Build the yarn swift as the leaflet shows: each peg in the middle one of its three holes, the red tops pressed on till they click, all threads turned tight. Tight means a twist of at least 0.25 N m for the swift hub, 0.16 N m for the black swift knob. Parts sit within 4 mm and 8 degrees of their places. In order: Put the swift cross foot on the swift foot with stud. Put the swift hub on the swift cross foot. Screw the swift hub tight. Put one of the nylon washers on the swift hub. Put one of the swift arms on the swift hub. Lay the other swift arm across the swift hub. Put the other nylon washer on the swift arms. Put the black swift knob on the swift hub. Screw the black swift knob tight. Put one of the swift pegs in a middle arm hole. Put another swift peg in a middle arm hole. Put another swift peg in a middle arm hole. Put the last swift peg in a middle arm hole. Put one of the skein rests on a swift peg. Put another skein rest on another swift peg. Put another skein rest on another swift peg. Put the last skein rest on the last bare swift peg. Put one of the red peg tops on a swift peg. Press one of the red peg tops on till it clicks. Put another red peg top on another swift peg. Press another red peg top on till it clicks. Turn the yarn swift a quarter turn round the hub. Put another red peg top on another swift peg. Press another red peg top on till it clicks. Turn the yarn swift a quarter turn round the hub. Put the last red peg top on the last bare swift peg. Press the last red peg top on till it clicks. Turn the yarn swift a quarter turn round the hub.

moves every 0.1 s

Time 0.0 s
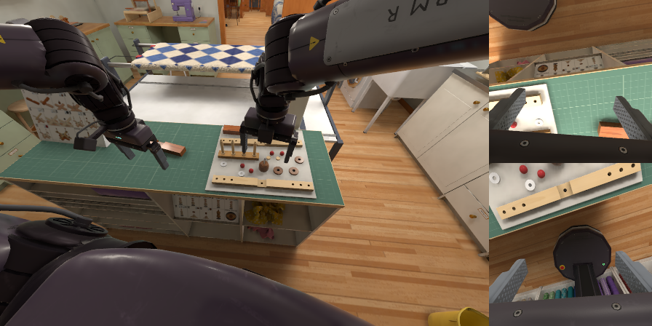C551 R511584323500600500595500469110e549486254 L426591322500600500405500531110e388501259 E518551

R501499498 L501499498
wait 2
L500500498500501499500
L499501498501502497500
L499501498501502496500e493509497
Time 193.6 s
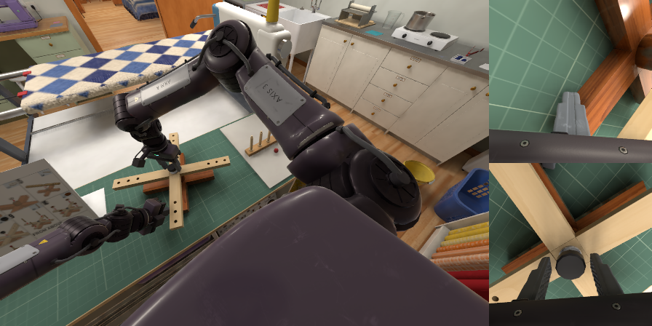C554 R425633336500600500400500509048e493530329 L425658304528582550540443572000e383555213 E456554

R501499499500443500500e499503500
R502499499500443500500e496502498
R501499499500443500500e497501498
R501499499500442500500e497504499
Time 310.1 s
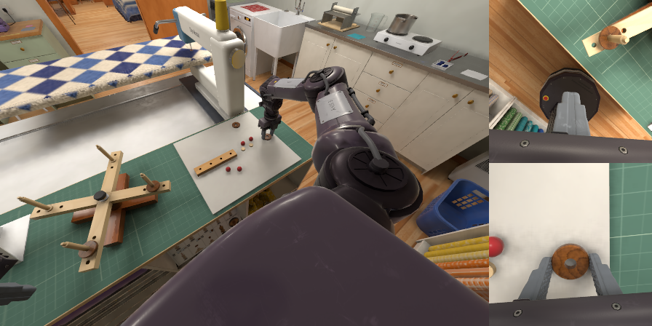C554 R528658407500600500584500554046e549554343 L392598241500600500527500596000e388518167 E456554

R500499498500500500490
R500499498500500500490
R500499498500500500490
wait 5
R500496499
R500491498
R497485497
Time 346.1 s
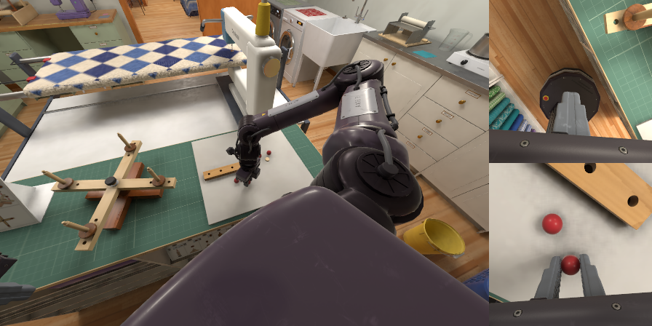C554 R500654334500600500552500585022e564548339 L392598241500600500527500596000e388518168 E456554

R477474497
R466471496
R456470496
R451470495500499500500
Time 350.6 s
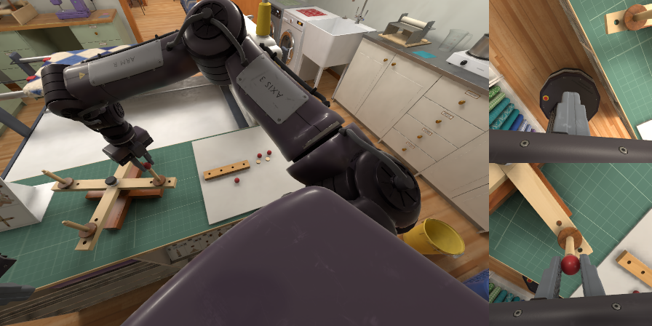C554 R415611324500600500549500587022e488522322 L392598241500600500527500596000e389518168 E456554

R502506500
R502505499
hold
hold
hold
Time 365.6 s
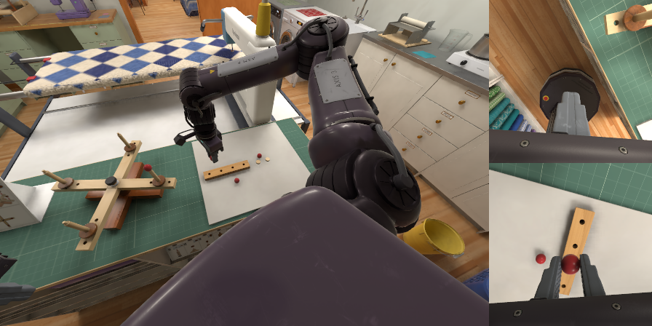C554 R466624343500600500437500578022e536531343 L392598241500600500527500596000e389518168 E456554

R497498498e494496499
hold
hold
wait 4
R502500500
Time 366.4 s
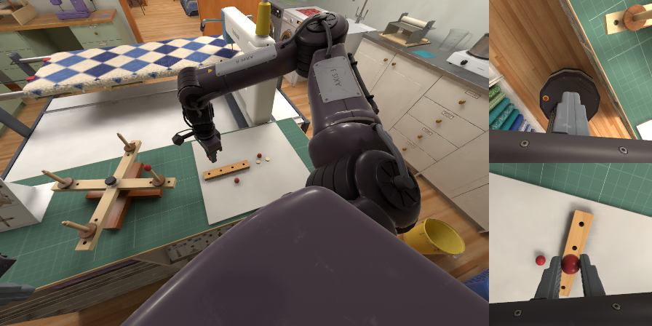C554 R465624342500600500437500578022e535530343 L392598241500600500527500596000e389518168 E456554

hold
hold
hold
B500503500
B500512500
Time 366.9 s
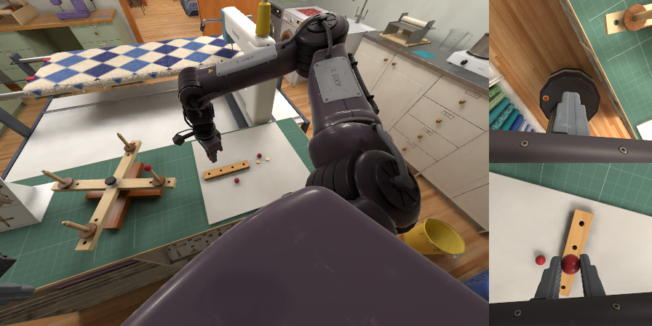C554 R465624342500600500437500578022e535530342 L392598241500600500527500596000e389518167 E456554

B500525500
B500538500
B499547501
B499552501
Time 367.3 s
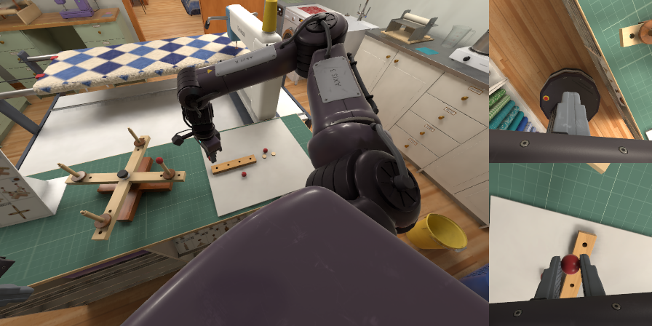C555 R464624342499600500437500578022e534530341 L391598240500600500527500596000e388518166 E456554

B500554501
B500552500
B499545500
B499536500
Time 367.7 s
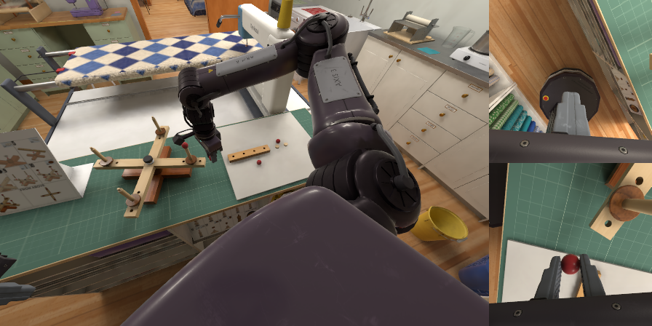C554 R466624343500600501437500578022e536530343 L392598241500600500527500596000e390518168 E456554

B500525501
B500512500
hold
hold
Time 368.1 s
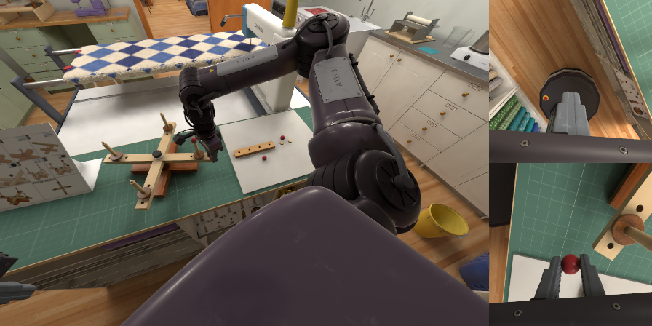C554 R466624343500600501437500578022e537530344 L393598242500600500527500596000e390518169 E456554

hold
hold
hold
hold
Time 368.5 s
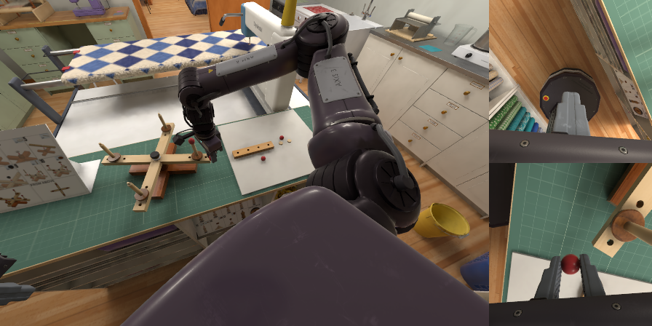C554 R465624342500600500437500578022e535530342 L392598241500600500527500596000e389518168 E456554

hold
hold
R495497496
R486494491
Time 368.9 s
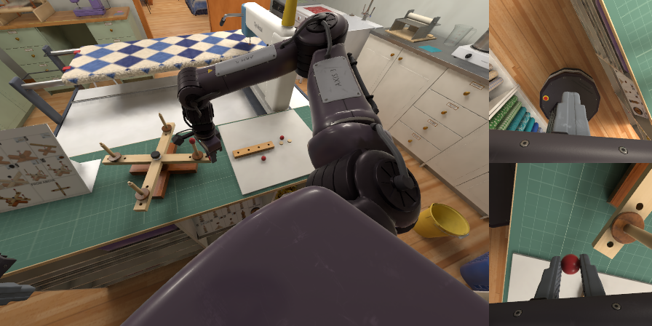C554 R464623342499600500437499578022e534530342 L392598241500600500527500596000e389518167 E456554

R475491485
R465488479e463491494
R457485475e454483488
R454483474e452484484
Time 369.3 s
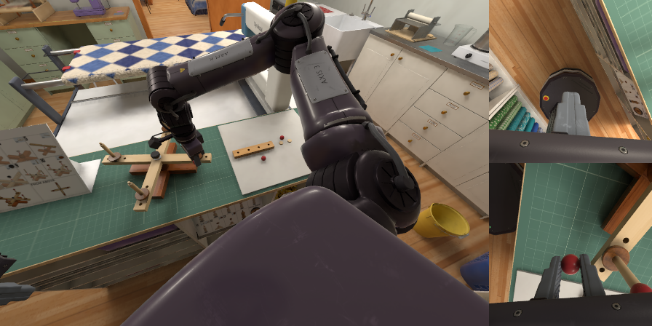C554 R449618334500600500437500578022e520525340 L392598241500600500527500596000e389518168 E456554

R453482473e453489482
R453483472e452487476
R453483473e453487471
R453483474e454494469
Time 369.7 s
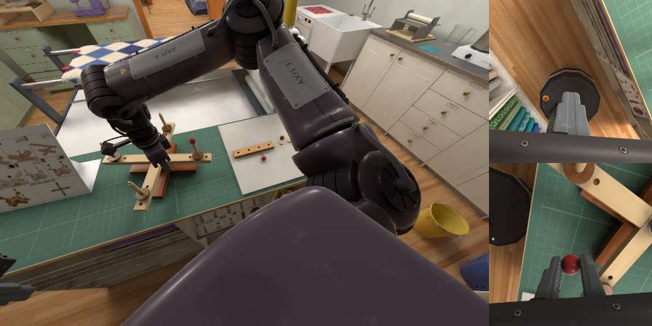C554 R428611322500600500437500578022e499519329 L392598241500600500527500596000e389518168 E456554

R454485473e456500468
R456489474e458499463
R462493478e464499463
R470496483e471503468
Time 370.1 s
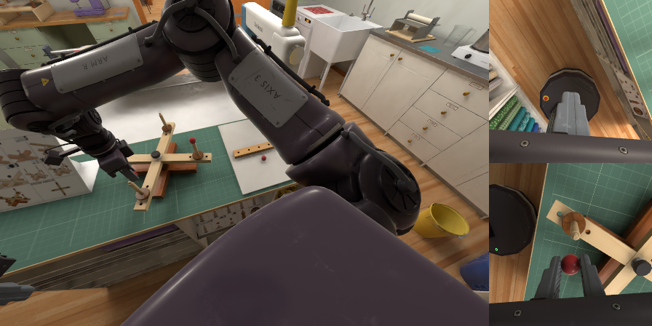C554 R409606311500600500437500578022e482518314 L392598241500600500527500596000e390518168 E456554

R481498489
R491500494
R498500498
hold
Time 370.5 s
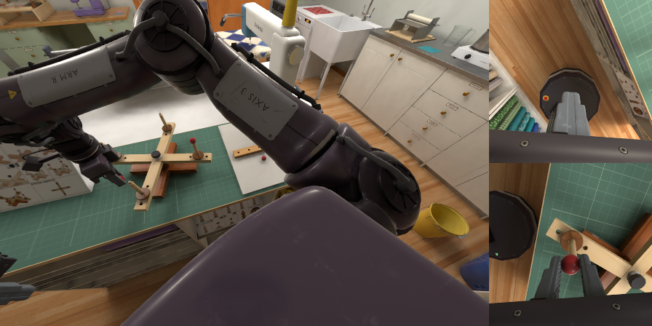C554 R403606308500600500437500578022e477519308 L393598241500600500527500596000e390518168 E456554

hold
hold
R504502502
R506505504
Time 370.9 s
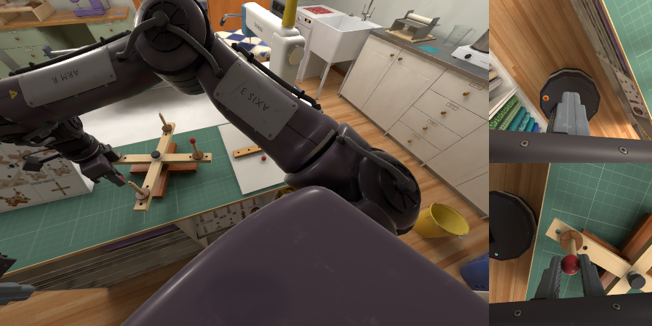C554 R403607308500600500437499578022e478519309 L393598241500600500527500596000e389518168 E456554

R507507505
R506508505500500501500
R505506504
R503503501
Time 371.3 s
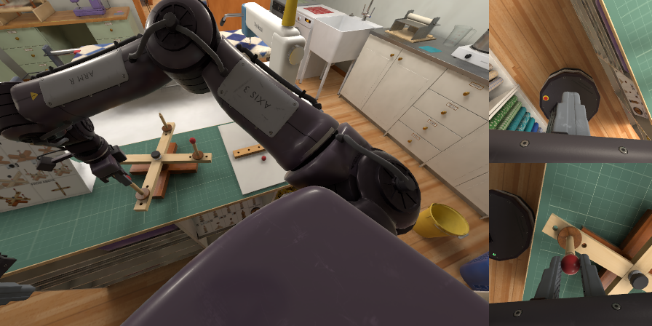C554 R405610310499600500437499578022e479521312 L393598241500600500527500596000e389518168 E456554

hold
hold
hold
hold
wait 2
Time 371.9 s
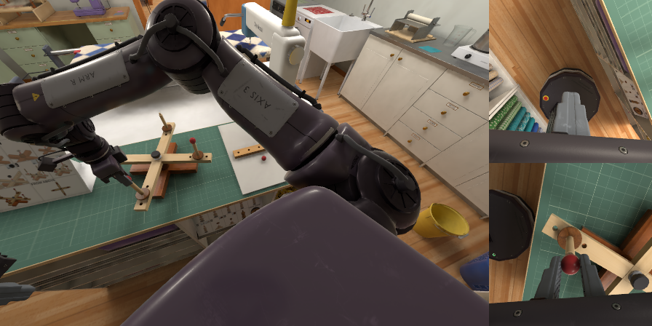C554 R404610310499600500437499578022e479521312 L393598241500600500527500596000e389518168 E456554

hold
R503499500
hold
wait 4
R501500499499500500500
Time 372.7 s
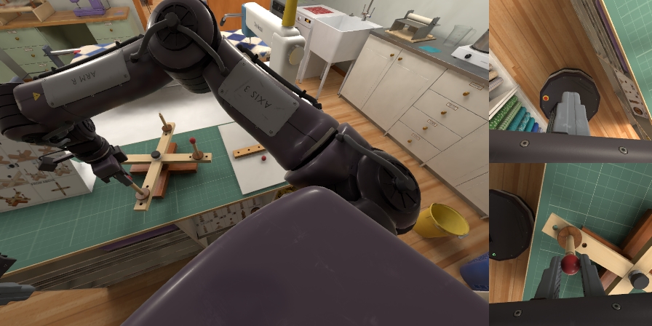C554 R405610310499600500437499578022e479521312 L393598241500600500527500596000e389518168 E456554

R501501499
R502504500
R502506500
R502505500
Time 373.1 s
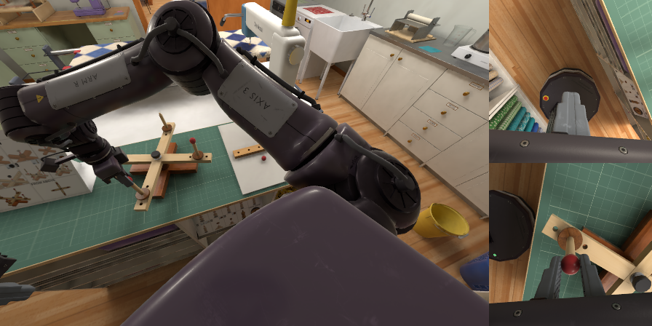C554 R404612310499600499437500578022e479522312 L393598241500600500527500596000e389518168 E456554

R502504500
hold
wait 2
R502499499500500500519
hold
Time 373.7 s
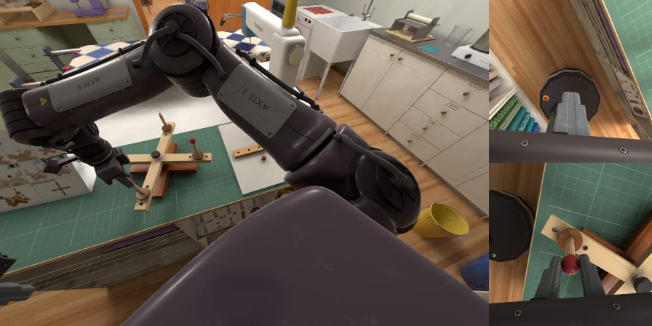C554 R404613310499600499437500578022e479523312 L393598241500600500527500596000e389518168 E456554

R502500500
hold
hold
hold
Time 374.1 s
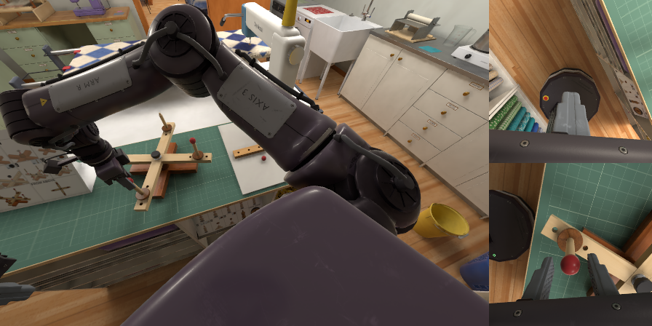C554 R404613310499600499437500578041e479523312 L393598241500600500527500596000e389518168 E456554

R502503500
R502510500
R502520499
R502529499500500499500
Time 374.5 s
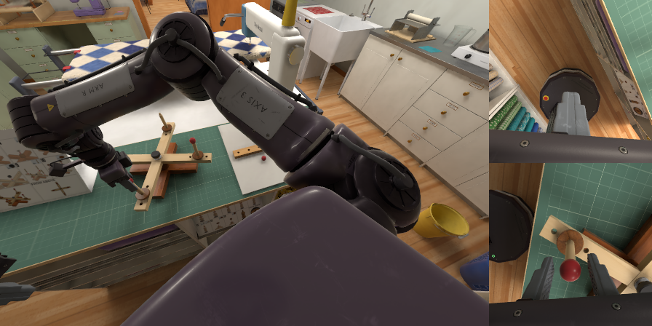C554 R404618310499600499437500578041e478525313 L392598241500600500527500596000e389518168 E456554

R501531500
R501525500
R502518500
R502513500
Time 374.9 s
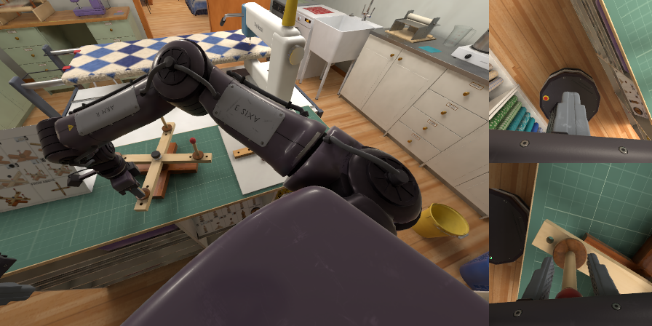C554 R405630310500600499437501578041e476533312 L393598241500600500527500596000e390518168 E456554

R502511500
R502511499
R502510499
R503512500
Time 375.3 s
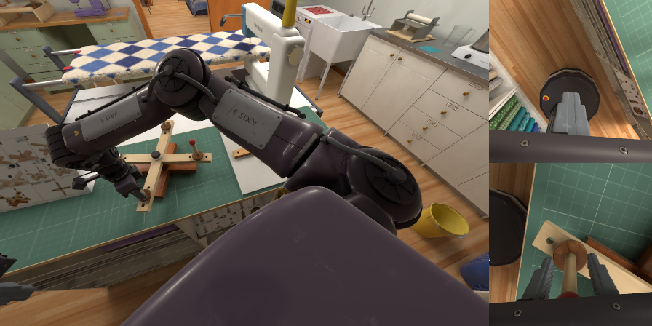C554 R404633310500600500437500578041e474535313 L392598241500600500527500596000e389518169 E456554

R503512501
hold
hold
R503507501
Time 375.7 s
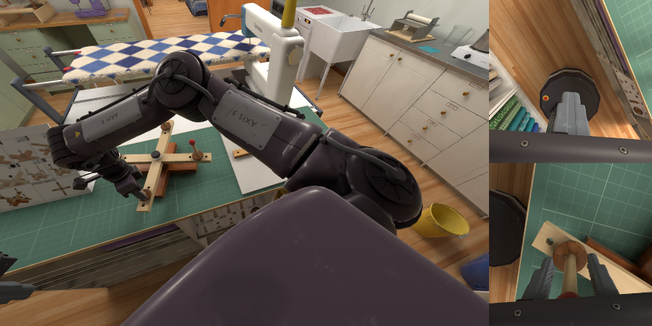C554 R403633310499600500437500578041e474535313 L392598241500600500527500596000e389518169 E456554

R504502501
R503494500e500494498
R503485500
R502475499
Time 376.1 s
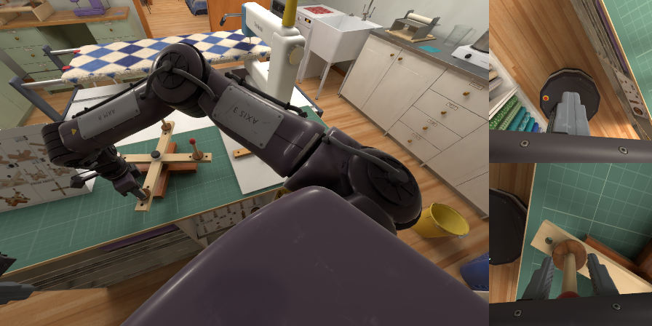C554 R404630310500600500437500578041e475532312 L392598241500600500527500596000e390518168 E456554

R503468499
R503466499
R502470500
R501478500
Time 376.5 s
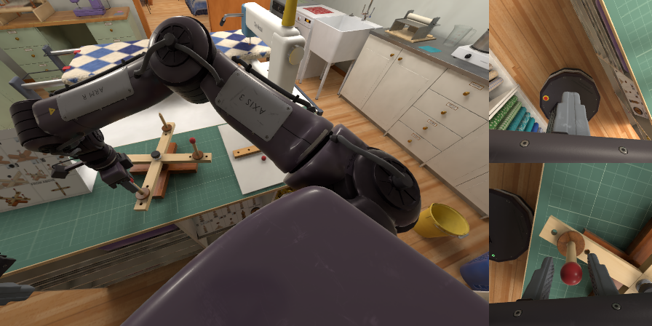C554 R404617310500600500437500578041e477525312 L393597241500600500527500596000e389518168 E456554

R502487500
R502495500
R502498500
hold
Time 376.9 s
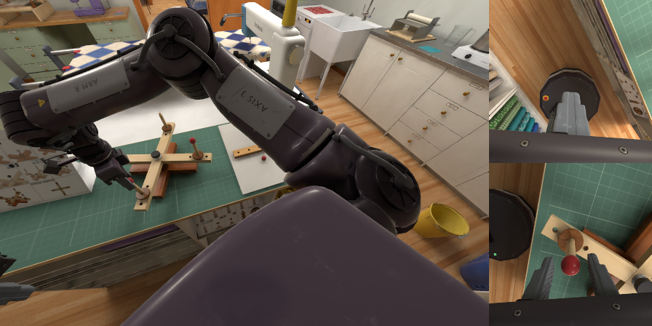C554 R404613310500600499437501578041e478523312 L393598241500600500527500596000e389518168 E456554

R502499500500500500460
R502499500500500500460
R502500500500500500460
hold
hold
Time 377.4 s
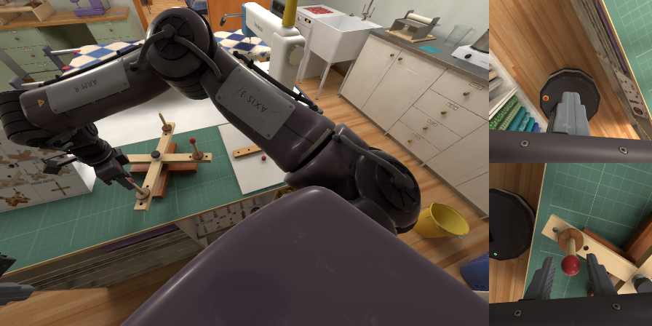C554 R404613310500600499437501578032e478523312 L393598241500600500527500596000e389518168 E456554

R502499500501500501468
hold
R502499500500500500500
hold
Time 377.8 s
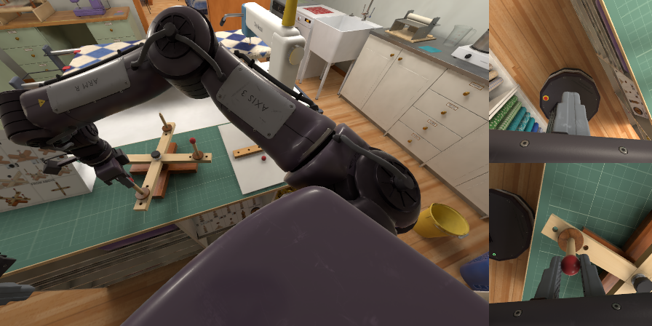C554 R404613310500600500437500578022e478523312 L393598241500600500527500596000e389518168 E456554

R502498500
R502496500
R502495500
R502495500
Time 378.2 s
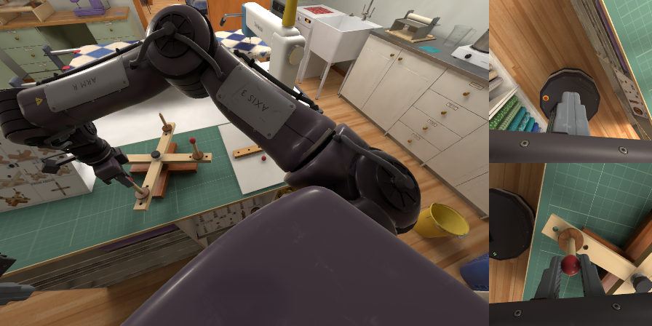C554 R405612310500600500437500578022e478522312 L393598241500600500527500596000e389518168 E456554

hold
hold
hold
R502501499
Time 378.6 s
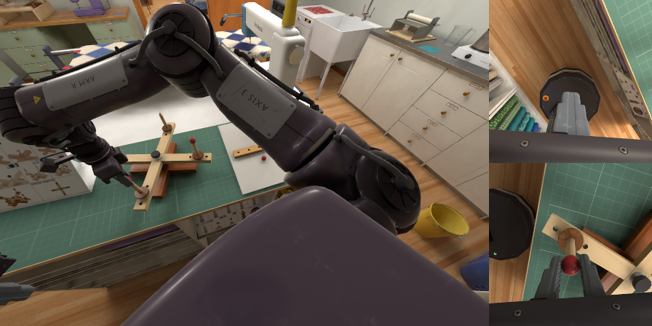C554 R404612310500600500437500578022e478522311 L393598241500600500527500596000e389518168 E456554

R502503499
R505504500
R509504500
R515503501
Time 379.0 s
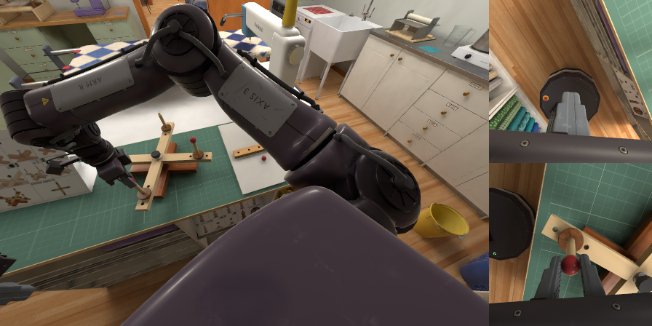C554 R407614310500600500437500578022e479523313 L393598241500600500527500596000e390518168 E456554

R522502502
R530500505e519493518
R535499508e524492520
R538500512e527494521
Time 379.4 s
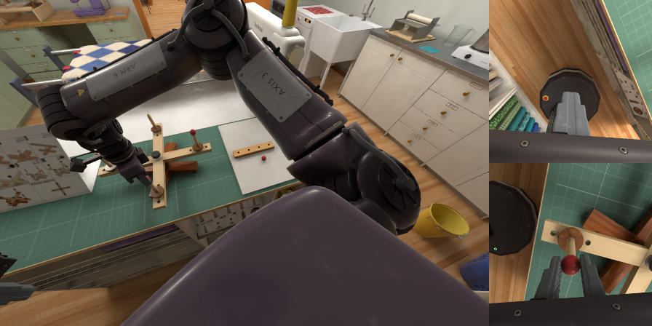C554 R419614313500600500437500578022e488520322 L393598241500600500527500596000e389518168 E456554

R539500517e530495521
R539500522
R537499526
R534499529
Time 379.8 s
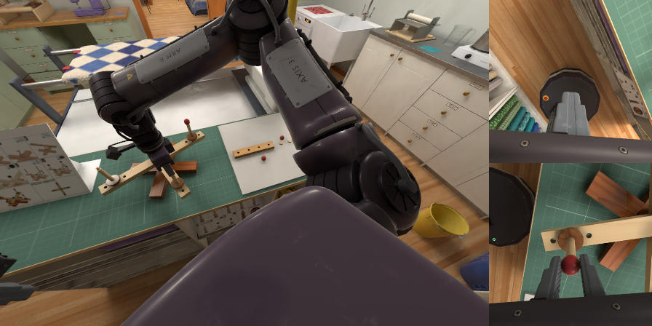C554 R435614323500600500437500578022e503518331 L392598241500600500527500596000e389518168 E456554

R530500532
R526500536e522499508
R522499538e518498505
R517499536e512500504
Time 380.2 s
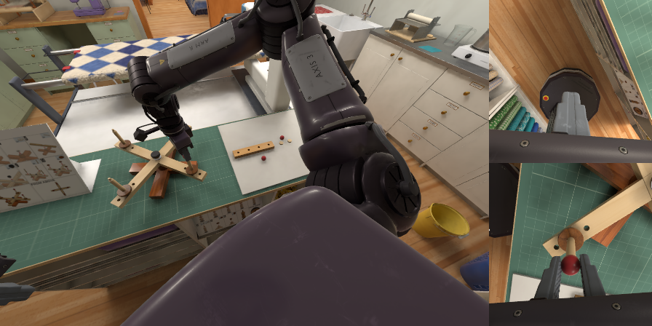C554 R445614339500600500437500578022e515517335 L392598241500600500527500596000e389518168 E456554

R513500534
R509500530
R505500524
R503499516
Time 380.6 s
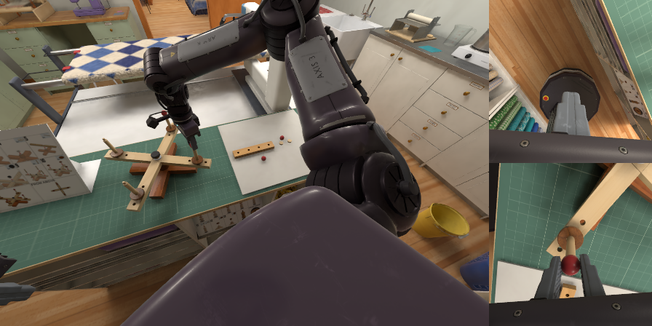C554 R448614351500600500437500578022e517518336 L392598241500600500527500596000e389518168 E456554

R502499509
R501499504
hold
hold
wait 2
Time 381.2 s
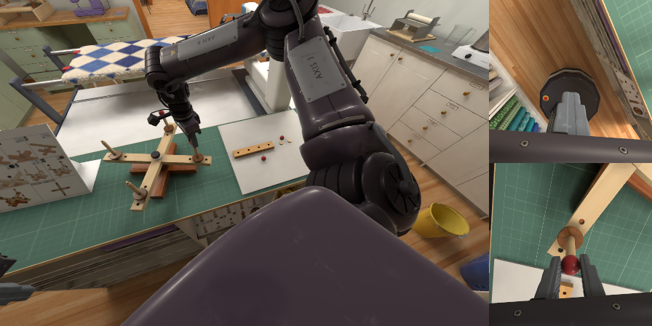C554 R448614353500600500437500578022e517518336 L392598241500600500527500596000e389518168 E456554

hold
R501500499
hold
hold
hold
R501499499500500500523
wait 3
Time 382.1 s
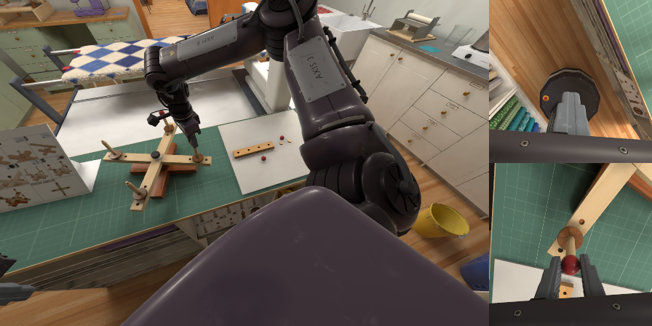C554 R448614353500600500437500578024e517518336 L392598241500600500527500596000e389518168 E456554

R501500500
hold
hold
hold
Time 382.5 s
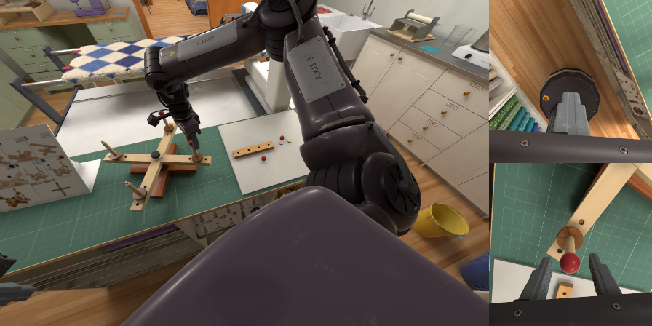C554 R448615353500600500437500578045e517519336 L392598241500600500527500596000e389518168 E456554

hold
hold
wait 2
R501494499
R502488499
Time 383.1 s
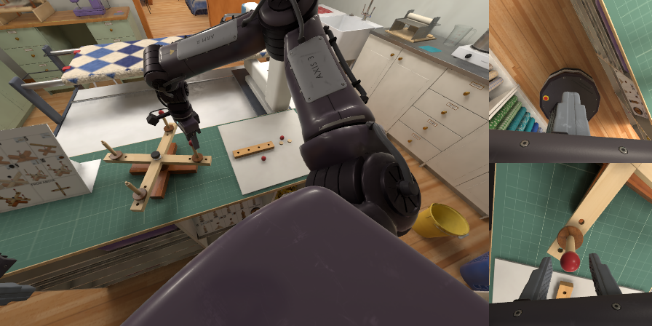C554 R448613353500600500437500578045e517518336 L392598241500600500527500596000e389518167 E456554

R507482500
R515479502500500500496
R526485505
R537495507500500500494e530496503
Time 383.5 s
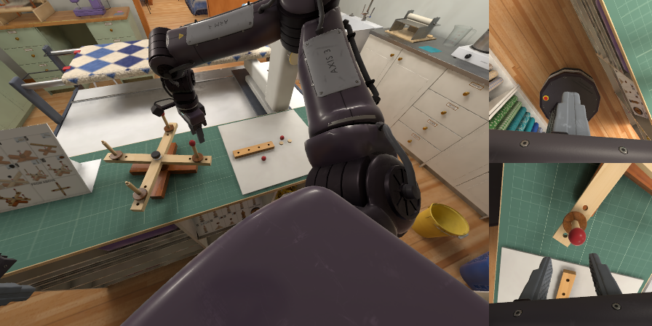C554 R456606354500600500437500578040e524515337 L392598241500600500527500596000e389518168 E456554

R546508509e537502504
R550519510e541516508
R551527510e542523508
R550531509e541527506
